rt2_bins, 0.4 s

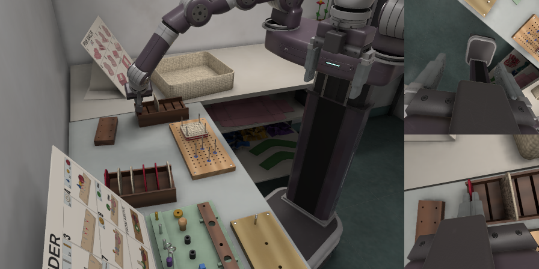R 471 -526 99, -27 -58 -77, -91 41 1, 4. L 429 197 419, 0 0 -100, 0 -100 0, 94. Base. Camera 1049 457 718, -56 -59 -58, -73 68 1

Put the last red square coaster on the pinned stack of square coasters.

0 128 128 172 128 128 128 255 128 128 128 128 128 128 0 128 128 128
